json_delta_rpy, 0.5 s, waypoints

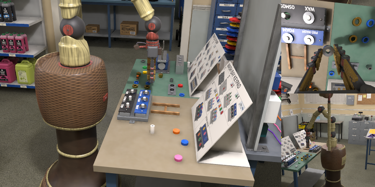R 449 43 934, 1 1 -100, -27 96 1, 34. Base. Camera 736 -1305 1498, -22 87 -43, 97 26 2

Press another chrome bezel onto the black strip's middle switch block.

{"arm": {"position": {"x": -58.9, "y": -131.3, "z": 8.1}, "rotation": {"roll": -0.7, "pitch": 0.3, "yaw": 0.0}, "grip": 0.01}}
